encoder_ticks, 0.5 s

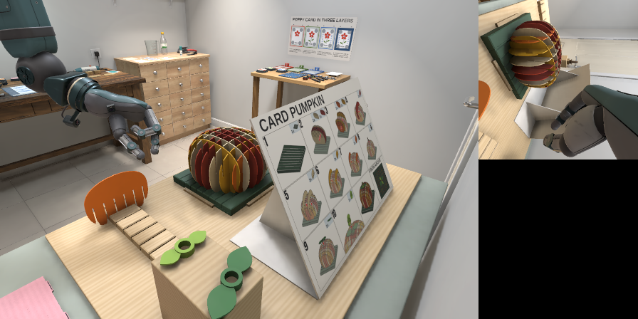R joints 96 71 104 -59 -57, -27 -594 1019, -57 -52 -64, 58 -80 13, 3, tips 16 33 125, 16 60 126, 7 43 74. Torso joints 941. Base. Camera -468 -801 1246, 88 6 -47, 8 -100 1
3145,2855,3228,1379,1399,3,16,33,125,16,60,126,7,43,74,941,0,0,2048

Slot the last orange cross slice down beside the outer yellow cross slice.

3189,2845,3269,1353,1395,3,15,34,125,15,59,126,7,43,74,941,0,0,2048
